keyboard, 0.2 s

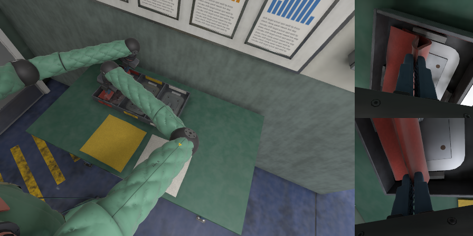R -317 852 657, -29 95 12, 87 31 -37, 4. L -239 852 838, -29 95 12, 87 32 -37, 4. Base. Camera 1735, 8 86 51, 100 -10 0

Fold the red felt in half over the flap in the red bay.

R> d19 f18 s7 i2 j5 x4 L> d18 f17 s8 i2 j5 x4
